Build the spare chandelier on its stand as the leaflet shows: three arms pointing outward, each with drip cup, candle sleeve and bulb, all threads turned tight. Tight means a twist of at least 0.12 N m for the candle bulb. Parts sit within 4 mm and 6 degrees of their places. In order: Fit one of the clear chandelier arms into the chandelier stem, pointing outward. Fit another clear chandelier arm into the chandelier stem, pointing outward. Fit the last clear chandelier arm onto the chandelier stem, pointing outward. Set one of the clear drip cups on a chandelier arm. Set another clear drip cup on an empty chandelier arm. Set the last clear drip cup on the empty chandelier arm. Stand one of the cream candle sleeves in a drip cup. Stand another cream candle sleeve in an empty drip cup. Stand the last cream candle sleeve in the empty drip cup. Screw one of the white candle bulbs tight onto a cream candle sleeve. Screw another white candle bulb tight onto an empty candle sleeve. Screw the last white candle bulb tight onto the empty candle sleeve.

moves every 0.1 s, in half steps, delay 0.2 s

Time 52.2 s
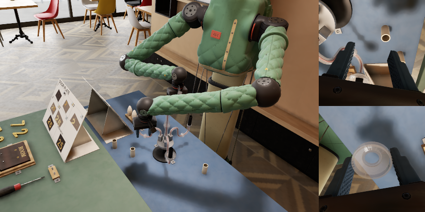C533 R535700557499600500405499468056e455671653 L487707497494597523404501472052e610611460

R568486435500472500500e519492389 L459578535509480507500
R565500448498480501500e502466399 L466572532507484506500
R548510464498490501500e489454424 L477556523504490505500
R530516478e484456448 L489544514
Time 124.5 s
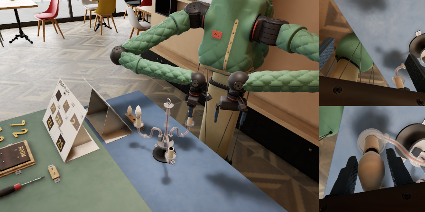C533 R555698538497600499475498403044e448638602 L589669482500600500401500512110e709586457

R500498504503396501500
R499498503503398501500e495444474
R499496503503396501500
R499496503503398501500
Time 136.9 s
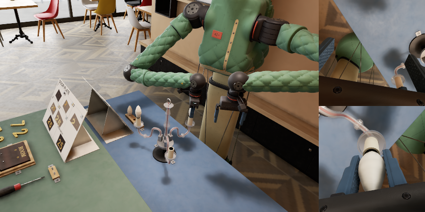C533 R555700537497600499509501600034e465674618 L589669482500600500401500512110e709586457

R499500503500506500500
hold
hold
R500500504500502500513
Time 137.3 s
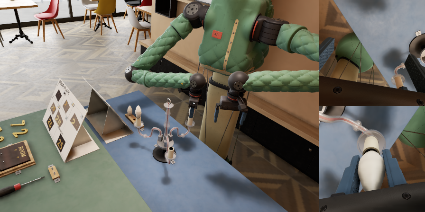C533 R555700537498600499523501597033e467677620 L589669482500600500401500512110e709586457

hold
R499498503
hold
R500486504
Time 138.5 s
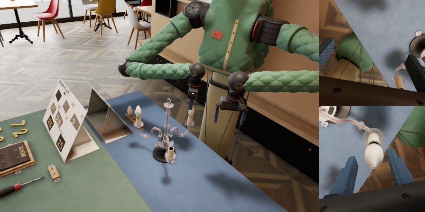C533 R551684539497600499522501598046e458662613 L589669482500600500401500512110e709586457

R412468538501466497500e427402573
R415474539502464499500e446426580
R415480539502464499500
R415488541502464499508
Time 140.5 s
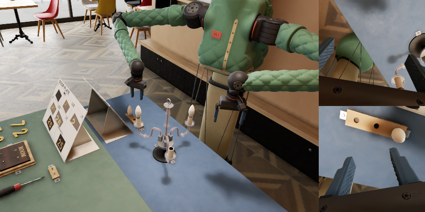C533 R474706588500600500410500544054e438613703 L588669482500600500401500512110e709586457

R462556538501478502500
R473546527500488500500
R484534518
R494518511
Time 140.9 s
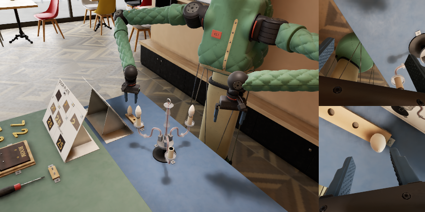C533 R463722598500600500402500522054e440610709 L588669482500600500401500512110e709586457

hold
R503498501
hold
hold
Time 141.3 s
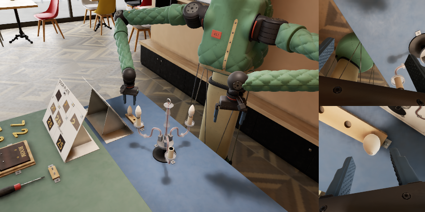C533 R461726600500600500402500521054e440611710 L588669482500600500401500512110e709586457

hold
hold
R504496498
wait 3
R503516501
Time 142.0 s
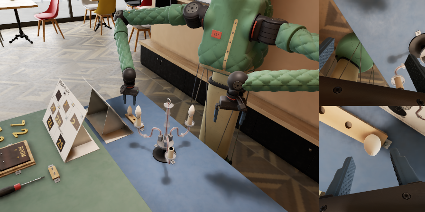C533 R461725600500600500402500521054e440611710 L588669482500600500401500512110e709586457

R501534502498498501500
R503546501
R503552501
R503552501
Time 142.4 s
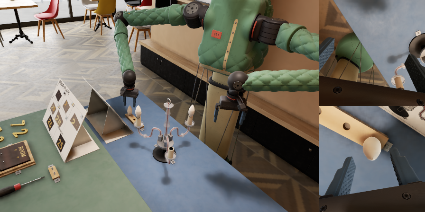C533 R461729600500600500402500521054e440613709 L588669482500600500401500512110e709586457

R503550501
R504538500
R503526501
R503512501
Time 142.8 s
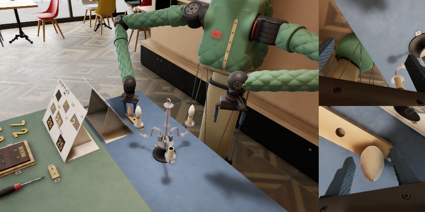C533 R461743600500600500402500520054e440619705 L588669482500600500401500512110e709586457

hold
hold
R503496501501500502474
hold
hold
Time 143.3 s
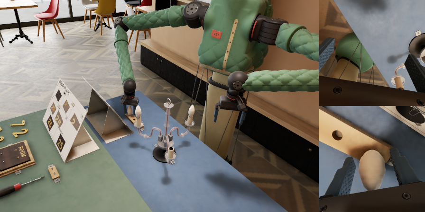C533 R461746600500600500402500520054e440621704 L588669482500600500401500512110e709586457

hold
hold
hold
R503478501
R502454499
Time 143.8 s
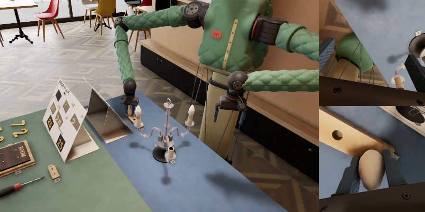C533 R461745600499600500402499520033e440621704 L588669482500600500401500512110e709586457

R501434493
R501422482
R499412463
R497410449e486488473
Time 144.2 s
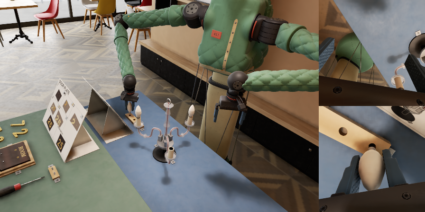C533 R461737599499600500402499520033e440617706 L588669482500600500401500512110e709586457

R496412436e482494460
R496414430500498500500
R499422428502490499500
R500424424500480500500
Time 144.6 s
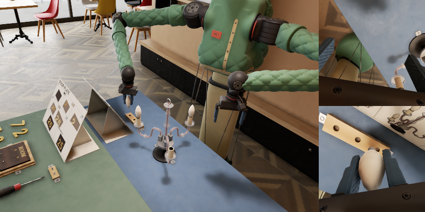C533 R459716587499600500402499520033e438613703 L588669482500600500401500512110e709586457

R501426421500472500500
R500428419500468500500
R503430416500466500500
R505432413500464500500e482504408
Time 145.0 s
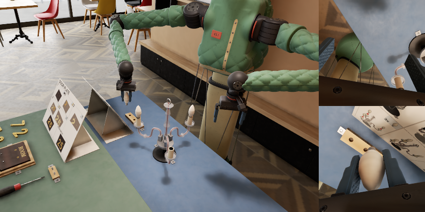C533 R459702572500600500400500506033e434614692 L588669482500600500401500512110e709586457

R508438414500466500500
R513438409500464500500
R518446411500466500500
R523448407500464500500
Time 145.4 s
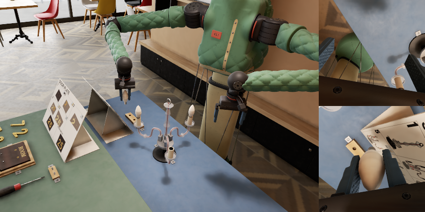C533 R460686550500600500403500477033e431615674 L588669482500600500401500512110e709586457

R529456407500466500500
R537464405500466500500e504506385
R548476409500466500500e509504385
R555484411498464501500e515506384
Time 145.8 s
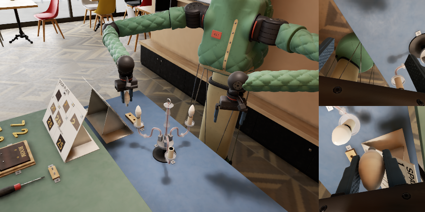C533 R465676529501600501413501451033e430616653 L588669482500600500401500512110e709586457

R563494414498464501500e521514388
R567500418500466500500e526516390
R574510424500466500500e531516391
R575514426500464500500e535516395
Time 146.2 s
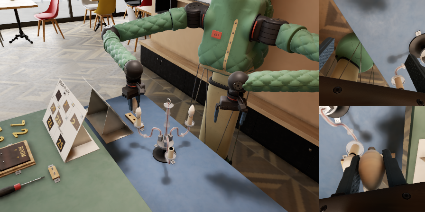C533 R477674509500600501429501430033e432617630 L588669482500600500401500512110e709586457

R576518430500464500500e540518397
R578522433498466501500e543516403
R579526435498466501500
R578526438500468500500
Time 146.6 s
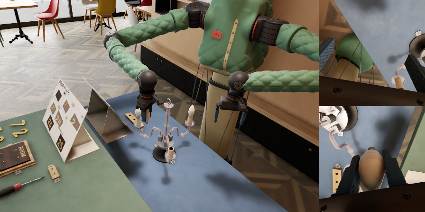C533 R494678492500600502450502413033e439619608 L589669482500600500401500512110e709586457

R578528440499476498500
R579530441497482499500
R567530453
R558530462e548518440
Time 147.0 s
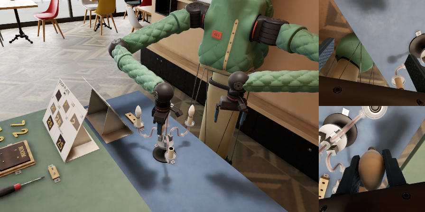C533 R511685477500600503470502405033e449623589 L589669482500600500401500512110e709586457

R537526475
R520516487
R509510496500500500500
hold
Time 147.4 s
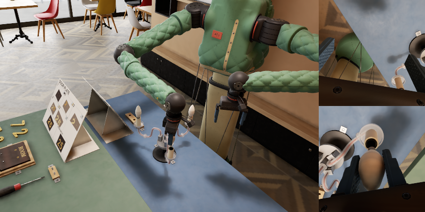C533 R522691469500600502472502404033e458627578 L589669482500600500401500512110e709586457

hold
hold
hold
hold
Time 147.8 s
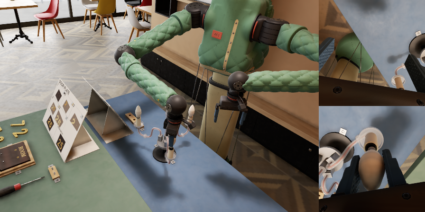C533 R523692469500600502472502404033e459628577 L589669482500600500401500512110e709586457

R500496504
R499496507
hold
hold
hold
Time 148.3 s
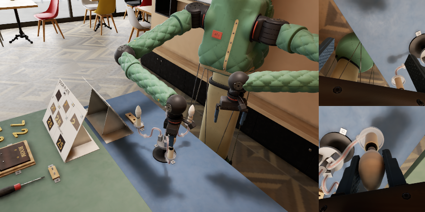C533 R523692469499600502472502404033e459627577 L589669482500600500401500512110e709586457

R499504503
R500508504
R500510504
R500510504
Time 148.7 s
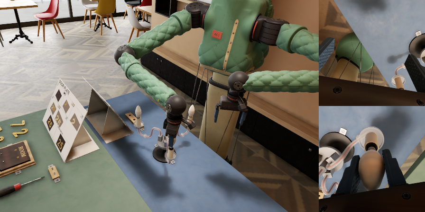C533 R523693469500600502472502404033e459628577 L589669482500600500401500512110e709586457

R500512504
R499514503
R499508503
hold
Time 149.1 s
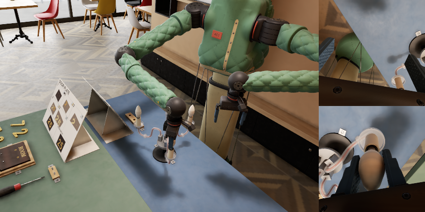C533 R523696469500600502472502404033e459629578 L589669482500600500401500512110e709586457

R500500504498500501500
hold
R499502503498508501500
R499502503499544503500
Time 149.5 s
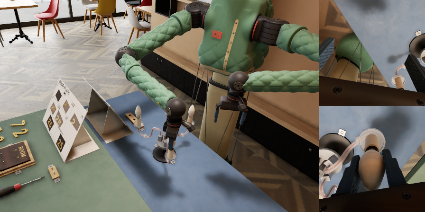C533 R523697469500600502472502404033e459630578 L589669482500600500401500512110e709586457

R500500504499584503500
R500500504499602503500e514530498
R500502504499606503500
R500502504499608503500
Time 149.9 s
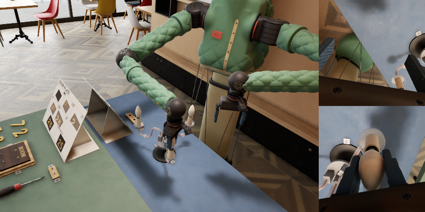C533 R523697469499600502435501424033e460633578 L589669482500600500401500512110e709586457

R500500504499606503500e520536500
R500500504499606503500
R499502503499606503500
R499502503499606503500e522536499
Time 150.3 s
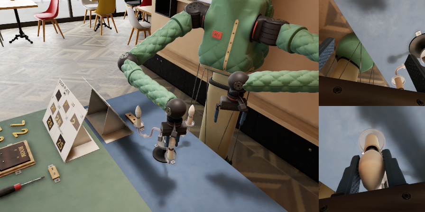C533 R523697469499600502400499494033e462639580 L589669482500600500401500512110e709586457

R498500505498606501500
R498500505498606501500
R500502504499606503500e528540499
R499502503499606503500
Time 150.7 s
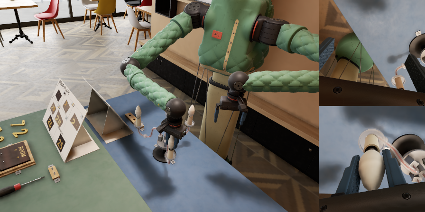C533 R523697469499600502420498560033e466647581 L589669482500600500401500512110e709586457

R500502504499604503500
R500502504498606501500e532542499
R500502504498606501500
R500502504499606503500
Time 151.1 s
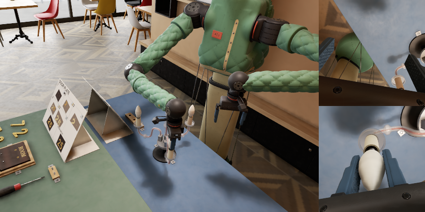C533 R523697469500600503497497600033e471656583 L589669482500600500401500512110e709586457

R500502504499598503511e536540497
R498502505499562503500
R498502505498522501500
hold
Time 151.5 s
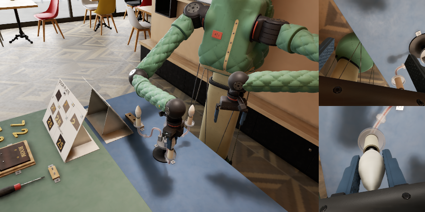C533 R523697469500600502561498579033e477665584 L589669482500600500401500512110e709586457

R499496503500494500500
R499496503500456500500
R501496502500416500500
R499496503499400498500e475454483
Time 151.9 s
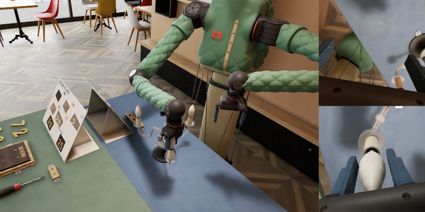C533 R523698469500600502567498574044e478666585 L588669482500600500401500512110e709586457

R499496503501396497500
R499496503501396497500
R499496503501396497500e482458484
R500496504501396497500
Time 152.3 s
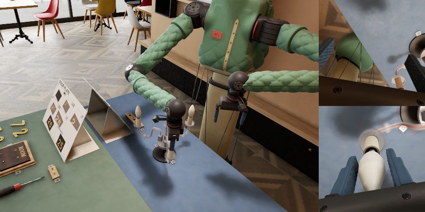C533 R523698469499600502502498600044e472658583 L589669482500600500401500512110e709586457

R500496504501396497500
R502496504501396497500e488460483
R501496502501396497500
R499496503501398497500
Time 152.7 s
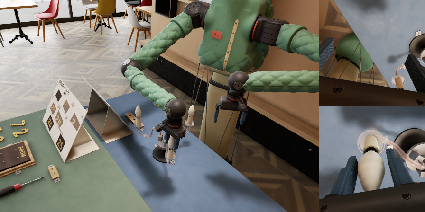C533 R523698469499600502423498564044e467649582 L589669482500600500401500512110e709586457

R499498503501396497500e492468486
R499496503500396496500
R499496503501396497500
R500496504499398498500e497470484
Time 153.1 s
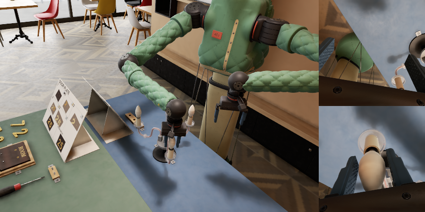C533 R523698469499600502401499489044e463641580 L589669482500600500401500512110e709586457

R500496504499396498500
R499496503501398497500
R501496502501396497500
R501496502501394497500e501470482
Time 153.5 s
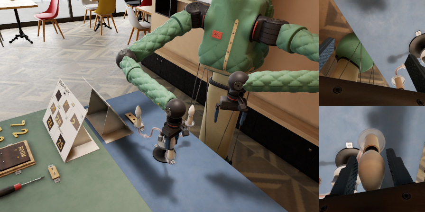C533 R523698469499600502438501422044e460634579 L589669482500600500401500512110e709586457

R499496503499394498500
R499498503499398498500
R500498504501398497500
R502496504501394497500e504478485
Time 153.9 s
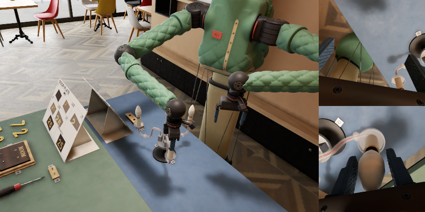C533 R523698469499600502513502401044e459627577 L589669482500600500401500512110e709586457

R502496504499396498500
R499496503499396498500
R499498503501404497500
R499496503499440498500
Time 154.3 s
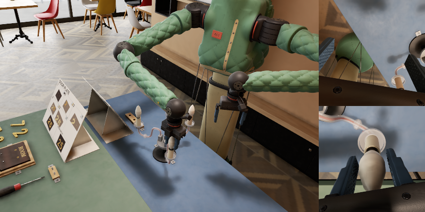C533 R523698469499600502580501440044e458622576 L589669482500600500401500512110e709586457

R500496504500480500500
hold
hold
R501498502500502500484
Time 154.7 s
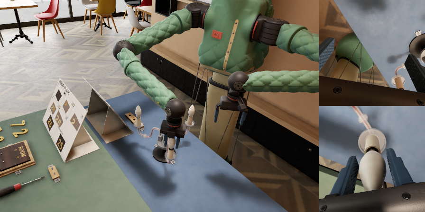C533 R523698469499600502596501473044e458620575 L589669482500600500401500512110e709586457

hold
hold
hold
R500496504500506500500
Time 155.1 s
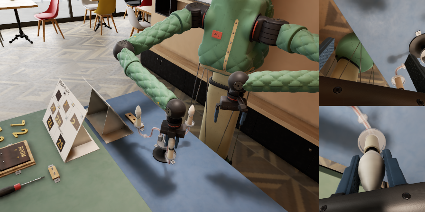C533 R523698469499600502596501472034e458620575 L589669482500600500401500512110e709586457

R500498504498544501500e508508492
R500498504498584501500
R500498504498602501500
R499498503499604503500
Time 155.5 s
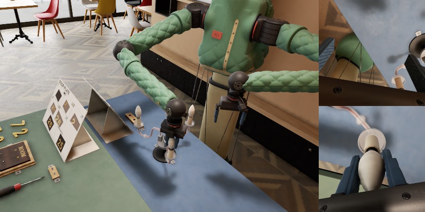C533 R523698469499600502587501451033e458620575 L589669482500600500401500512110e709586457

R499498503499604503500e515526494
R501498502498602501500
R501498502498606501500
R499498503499604503500e515530495
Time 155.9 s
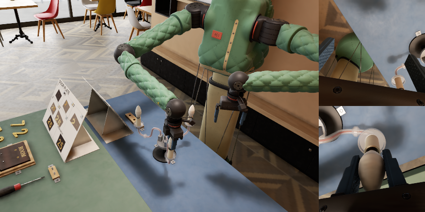C533 R523698469499600502526502404033e458625576 L589669482500600500401500512110e709586457

R499498503499602503500
R501498502496602502500
R501498502497606503500e514528498
R499498503499604503500
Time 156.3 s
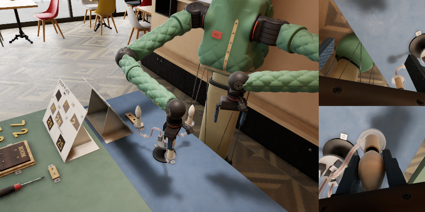C533 R523698469499600503458502409033e460631578 L589669482500600500401500512110e709586457

R499498503499602503500
R499498503499604503500
R499498503499604503500e521534498
R499498503499604503500
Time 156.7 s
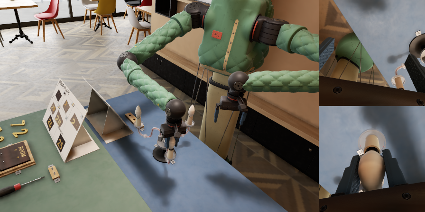C533 R523698469500600502406500467033e462638579 L589669482500600500401500512110e709586457

R500498504499604503500
R500498504499602503500e523534497
R499498503499602503500
R499498503499604503500
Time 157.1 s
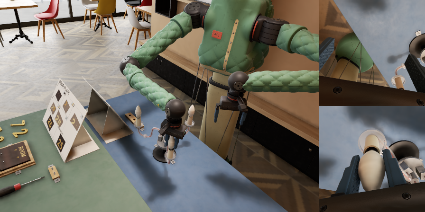C533 R523698469500600502411499545033e465646581 L589669482500600500401500512110e709586457

R500498504501604502500e528536494
R502498504501604502500
R500498504501604502500
R500498504500604504500
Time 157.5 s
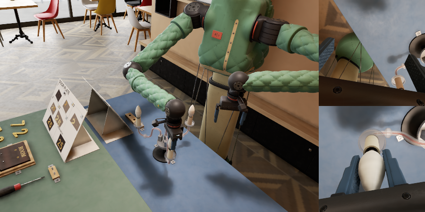C533 R523698469500600502479498598033e469654583 L589669482500600500401500512110e709586457

R500498504500602504500e537536495
R502498504501596502511
R499498503500558500500
hold
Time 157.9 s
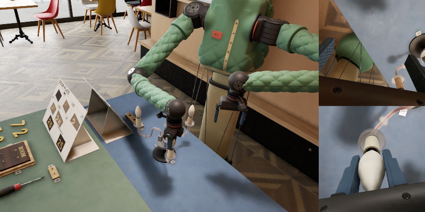C533 R523698469500600502555499583033e475663584 L589669482500600500401500512110e709586457

hold
R502498504500492500500
R502498504500456500500e487474486
R501496502500416500500
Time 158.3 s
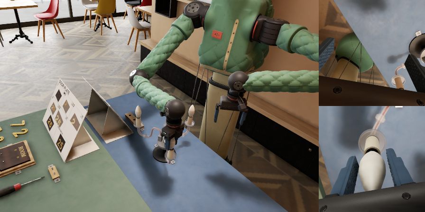C533 R523698469500600502568499573044e478667585 L589669482500600500401500512110e709586457

R497494503499398498500
R499496503501396497500e476456484
R499496503501398497500
R499496503501394497500
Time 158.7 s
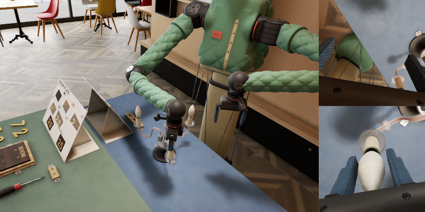C533 R523699469499600502521498598044e473660584 L589669482500600500401500512110e709586457

R500496504501396497500e484458483
R502496504501396497500
R501496502501396497500
R499498503501398497500e491464484
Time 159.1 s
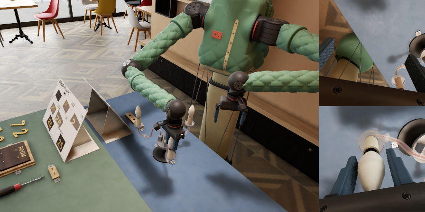C533 R523699469499600502446498584044e467651582 L589669482500600500401500512110e709586457

R499496503501396497500
R499494503501398497500
R500496504501396497500
R500496504499394498500e495468485
